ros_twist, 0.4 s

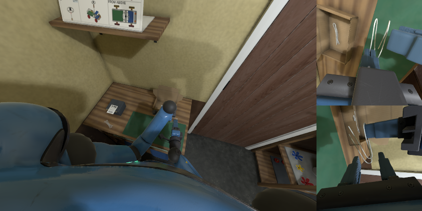R 427 -23 139, 95 10 -31, 31 3 95, 42. L 468 37 139, 25 2 -97, -97 -6 -26, 1. Base. Head 14 56. Camera 99 17 825, 54 14 -83, 24 -97 0

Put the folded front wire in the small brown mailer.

right_twist: {linear: {x: 0.005, y: 0.000, z: -0.002}, angular: {x: 0.00, y: 0.00, z: 0.00}}
right_gripper: {position: 0.058}
left_twist: {linear: {x: 0.000, y: 0.000, z: 0.000}, angular: {x: 0.00, y: 0.00, z: 0.00}}
left_gripper: {position: 0.000}
cmd_vel: {linear: {x: 0.000, y: 0.000}, angular: {z: 0.000}}
head: {pan: 0.00, tilt: 0.00}
